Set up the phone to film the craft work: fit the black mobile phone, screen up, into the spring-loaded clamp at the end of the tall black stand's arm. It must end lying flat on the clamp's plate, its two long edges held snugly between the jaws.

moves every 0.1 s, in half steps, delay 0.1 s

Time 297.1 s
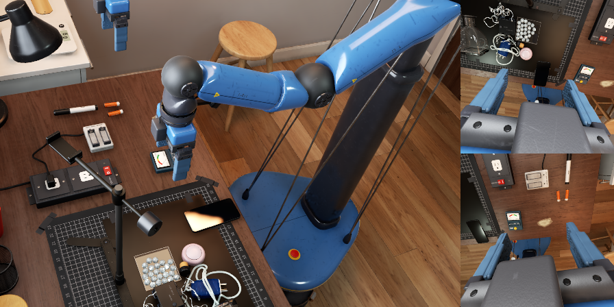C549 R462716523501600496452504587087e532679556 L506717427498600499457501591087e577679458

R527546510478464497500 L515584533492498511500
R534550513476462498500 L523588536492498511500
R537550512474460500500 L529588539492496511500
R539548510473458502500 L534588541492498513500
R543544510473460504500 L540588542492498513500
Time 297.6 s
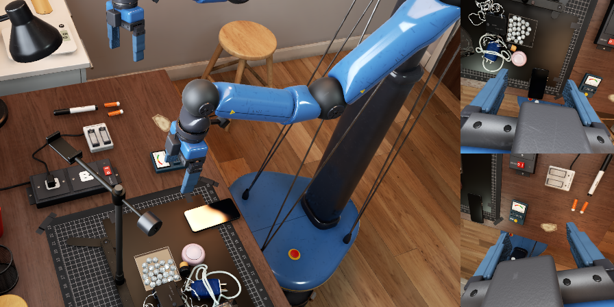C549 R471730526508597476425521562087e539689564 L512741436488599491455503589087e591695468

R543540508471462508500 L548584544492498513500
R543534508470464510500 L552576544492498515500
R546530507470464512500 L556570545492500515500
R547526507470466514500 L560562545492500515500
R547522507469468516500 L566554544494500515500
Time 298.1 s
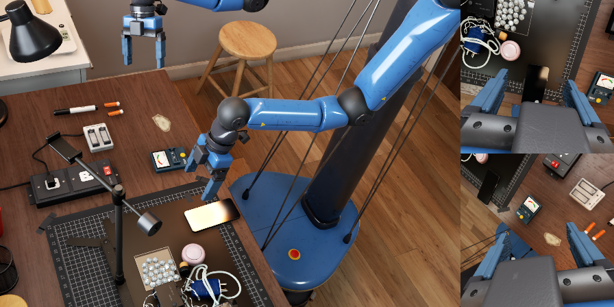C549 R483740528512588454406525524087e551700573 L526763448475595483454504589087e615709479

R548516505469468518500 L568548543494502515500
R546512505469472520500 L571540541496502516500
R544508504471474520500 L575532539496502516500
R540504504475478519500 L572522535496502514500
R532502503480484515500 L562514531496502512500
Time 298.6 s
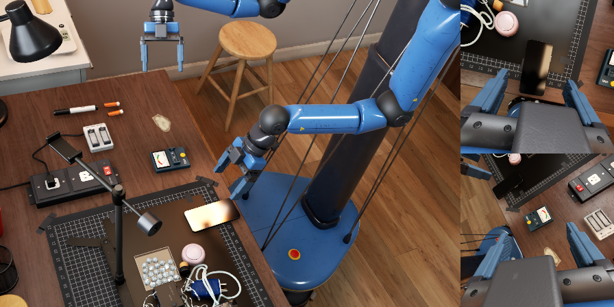C549 R495744529513575435401512494087e566708580 L544774459463590479454502589087e644714488

R524502502484488512500 L547510523499502510500
R514502500489492506500 L530506515499502506500
R506500501493496503500 L515502506499502504500
hold
L500500500
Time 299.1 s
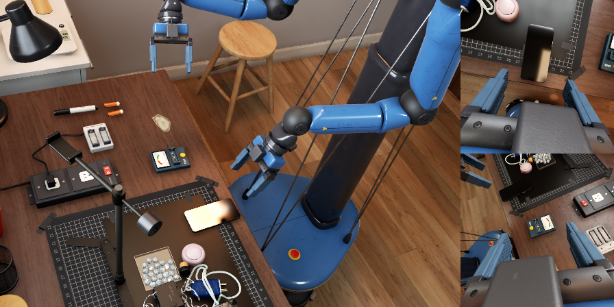C549 R501744530513567427401500483087e572710582 L556776464455586478456500590087e660712490

L500500500
hold
R502504500 L500506500
R500518500e502518500 L500518500e498518500
R500536500e502536500 L500534500e500536500
R500546500e502544500 L500546500e500544500
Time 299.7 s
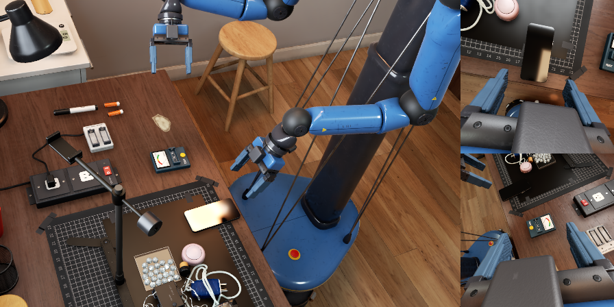C549 R501746530513567427401500483087e572712582 L556778464455587478456500590087e660714490

R500548500e502542500 L500548500e498542500
R500544500e502540500 L500544500e498540500
R500532500e500540500 L500532500e500540500
R500516500e500530500 L500516500e502530500
hold
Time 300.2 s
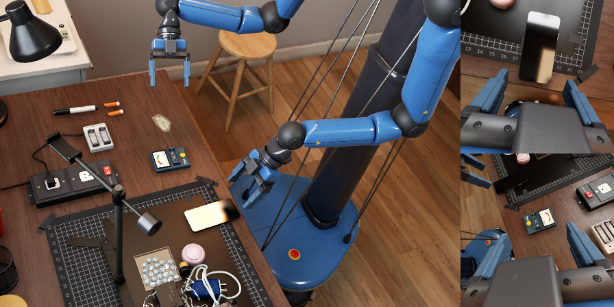C549 R500758530513567427401500483087e572723582 L555790464455587478456500590087e660725490

hold
hold
hold
L494508497
L485520494
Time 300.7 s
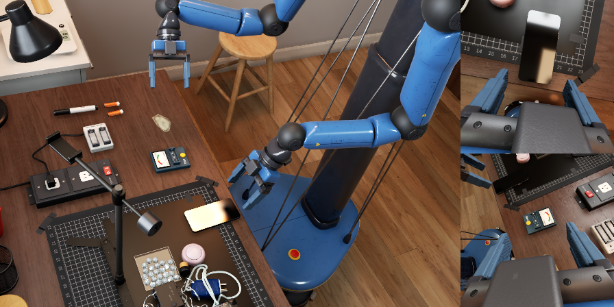C549 R500758530513567427401500483087e572725582 L556791464455586478456500590087e660727490

L475532488
L470542485500498500500
L474544486
L481542491
L490534497
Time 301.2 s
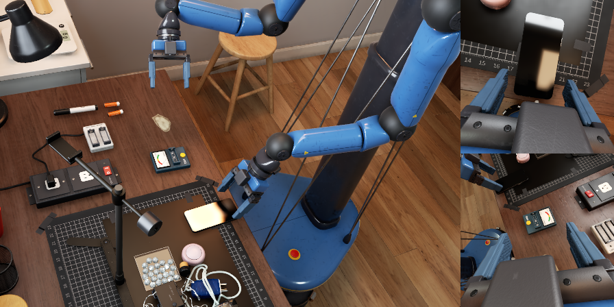C549 R500758530513567427401500483087e572725582 L549800461455587478455500589087e651728489

L498526500
L500516500
L500508500
hold
hold
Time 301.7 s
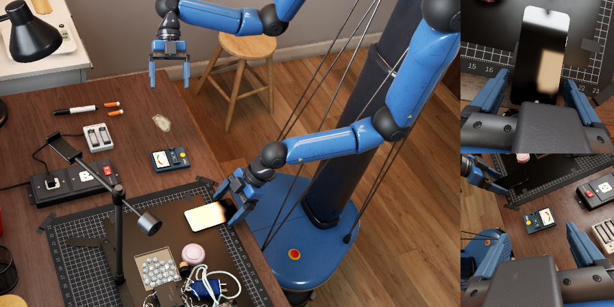C549 R500758530513567427401500483087e572725582 L548806461455586478455500589087e648728488

hold
L502500500500500498460
L502500500500500500460
L500500500500500500460
hold
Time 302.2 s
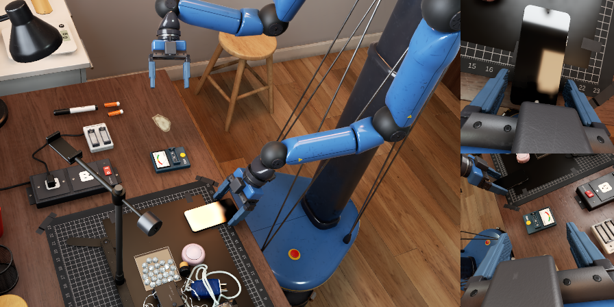C549 R500758530513567427401500483087e572725582 L548807461455587478455500589087e648728488

hold
L500498500500500500460
L500498500500500500490
L500498500500500500490
L500498500500500502490
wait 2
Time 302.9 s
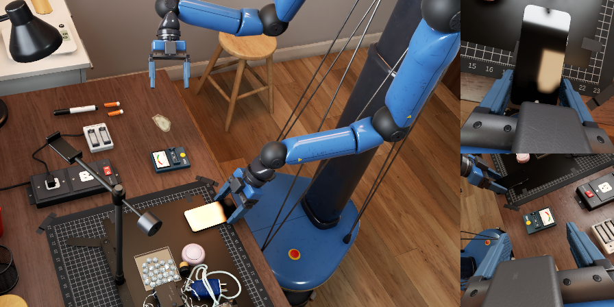C549 R500758530513567427401500483087e572725582 L548807461456587478455500589072e648728488

L500500500500500500500
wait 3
L500486500
L500472500
L498450502500502500500
L495430503500506500500
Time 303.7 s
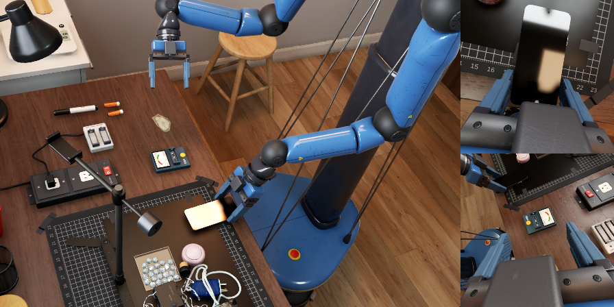C549 R500759530513567427401500483087e572725582 L548805461456587478455500589072e649728489

L484424510500518502500
L473428516500532502500
L458440526500550500500
L446450534500564500500
L440456538500570502500
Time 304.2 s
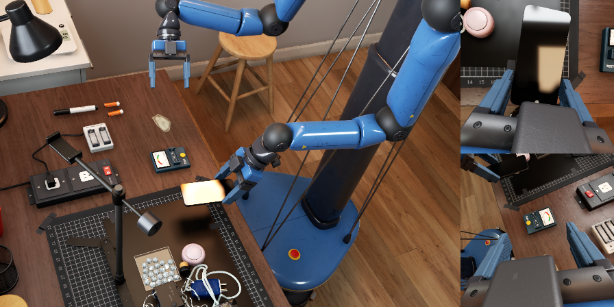C549 R500758530513567427401500483087e572725582 L543787464452587487473500596072e648728489

L440456538500572502500
L444456538500572500500
L446458538500572500500
L446456538500574502500
L446456536500574502500
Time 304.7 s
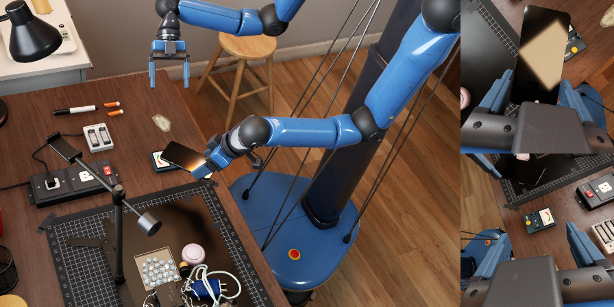C549 R500758530513567427401500483087e572725582 L526774476457587523547499589072e628727483

L448458537500572500500
L450458535500570500500
L455460532502566502500
L460464526502558502500
L473474518500540500500
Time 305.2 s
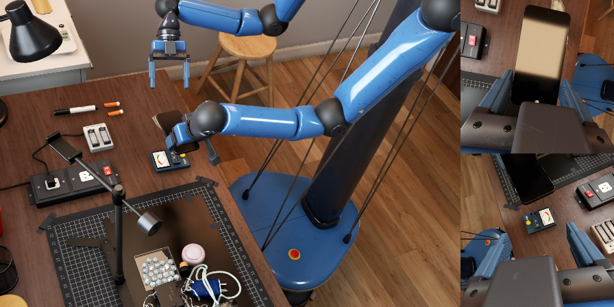C549 R500759530513567427401500483087e572725582 L512763486481587546592500538072e600718477

L484482510500524500500
L493492505500512502500
hold
hold
hold
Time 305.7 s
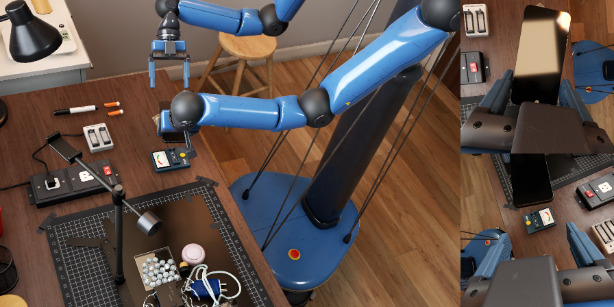C549 R500759530513567427401500483087e572725582 L507759488492587549599500517072e590711476

R502500486
R504500472 L500498500502500500500
R508500457
R511500443502500500500
R511500443
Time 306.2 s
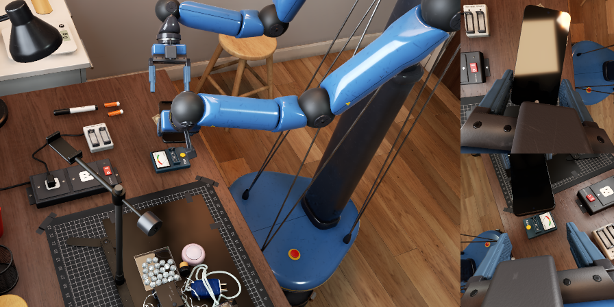C549 R501759524513567427401500483087e572725581 L507759488491586549599500517072e591711476

R510498449
R508498459
R504500470
R503500480
R504498486
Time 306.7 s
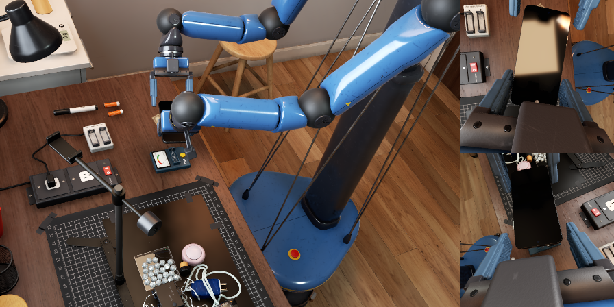C549 R503759511513568427401500483087e572724577 L507759488491586550599500517072e591711476

R503498492
hold
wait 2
R500498500500500500460
R500498500500500500460
R502500500500500500460
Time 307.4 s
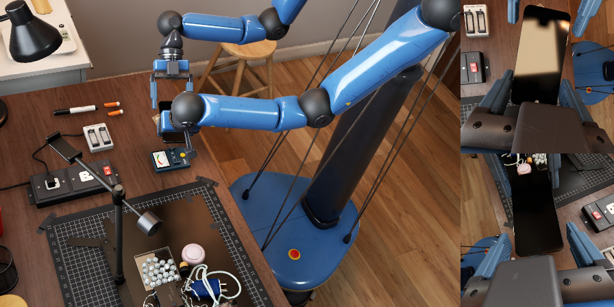C549 R504759509513567427401500483087e572724577 L507759488491586550599500517072e591711476

hold
R500500500500500500460
R500498500500500500490
R500498500500500500490
R500498500500500500490
hold
R502500500
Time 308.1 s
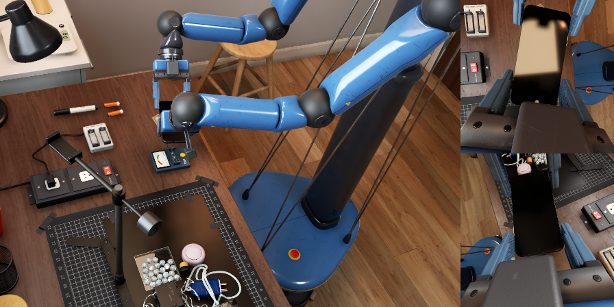C549 R504759509513567427401500483072e572724577 L507759488491586550599500517072e590711476

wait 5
L500498500500500500515
hold
hold
hold
L502500500
hold
L503498496
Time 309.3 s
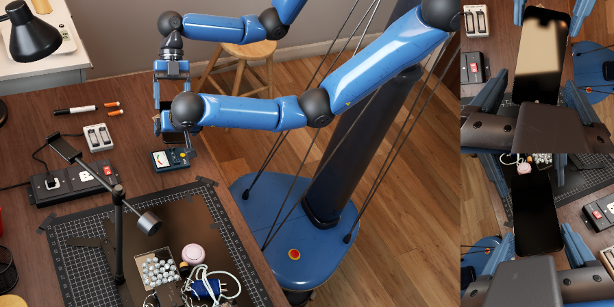C549 R504759509513568428401500483072e572724577 L507759488491586550599500517087e590711476

L504494488
L506490475
L508486459
L508482445500498500500
R500498500 L507480438498494500500
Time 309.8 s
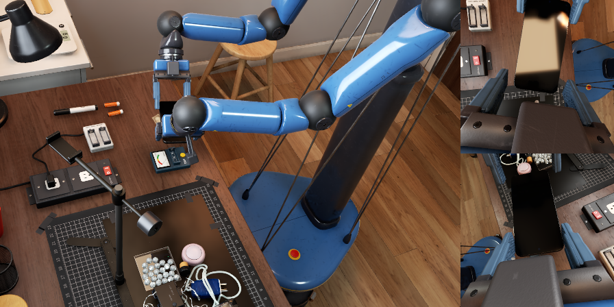C549 R504759509513568428401500483072e572724577 L509756481491586550599500517087e591711474

L503486438496484499500
L495496439494470501500
L487506439489456504500
L481508440489444506500
L481506440491436509500
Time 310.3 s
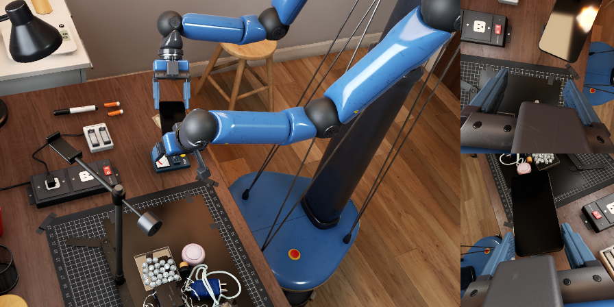C549 R504759509513568428401500483072e572724577 L507755464477589540590504544087e594712469

L481502437490436513500
L485498435494436515500
L489490436497438518500
L492482434499440520500
L496476435498442524500
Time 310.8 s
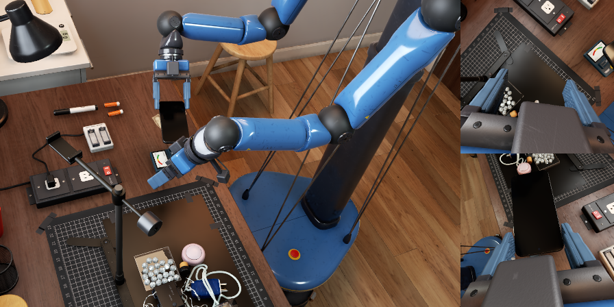C549 R504759509513568428401500483072e572724577 L502754446449585512547516587087e604718470

L501470436500442526500
L505462436504444531500
L512452435507444537500
L518442434508444542500
L524434437508448544500
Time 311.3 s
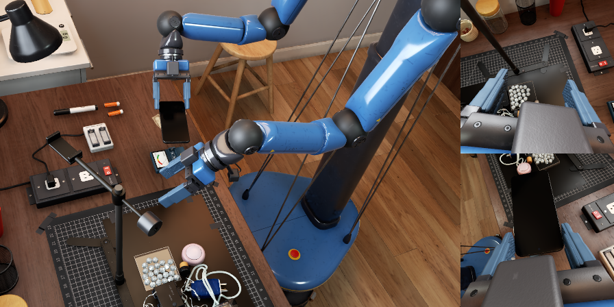C549 R504759509513568428401500483072e572724577 L504743427428566480489517598087e614723474

L526430445507454546500
L525440457506464539500
L520458473506476527500
L512476486504486517500
hold
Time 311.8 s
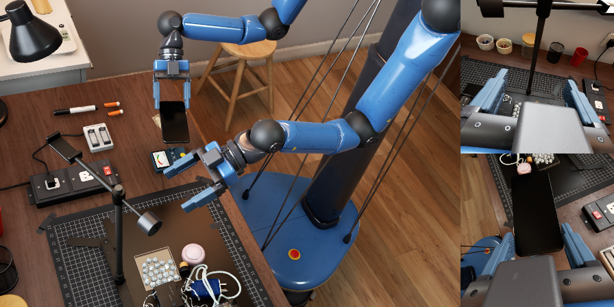C549 R504759509513568428401500483072e572724577 L510728415420542457453500588087e624726477

L500500500
hold
hold
R502488500 L498502500500500500463
R500476500498502500500 L494504497
R493462491498508498500 L489508492
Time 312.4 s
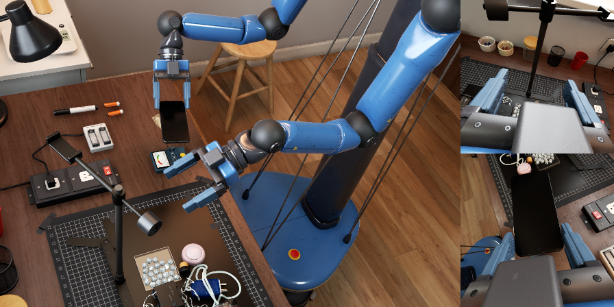C549 R504759509513568428401500483072e572724577 L510728415420541456452500588087e624726477

R487446478497516495500 L485512490
R476430460495528493500 L479516489
R466420446496540489500 L474516486
R457418433494550485500 L470518483
R453418422492554485500 L468518481
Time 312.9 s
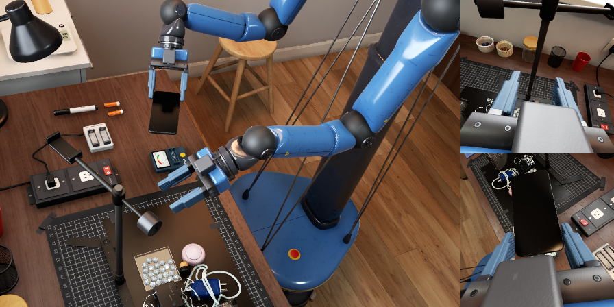C549 R498742501500566425400506505072e570723574 L505732412420541456452500588050e620725475

R454416418494552485500 L466516481
R458416417494544487500 L466512481
R462418415494536489500 L468506481
R464420414495530491500 L470504483
R467422412497524493500 L472500484
